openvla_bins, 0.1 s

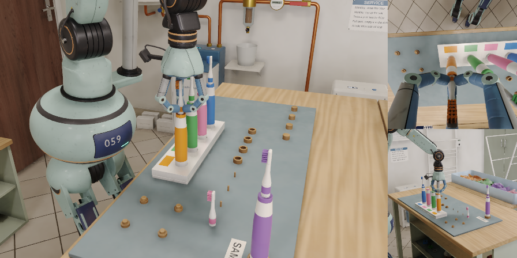R -28 -42 813, -3 89 46, 80 -26 55, 8, tips 0 -13 131, 10 6 132, -10 5 132. Base. Camera 486, 0 -90 -43

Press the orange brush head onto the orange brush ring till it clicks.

128 127 128 128 128 128 0 128 127 129 130 128 130 126 129 130 128 128 128
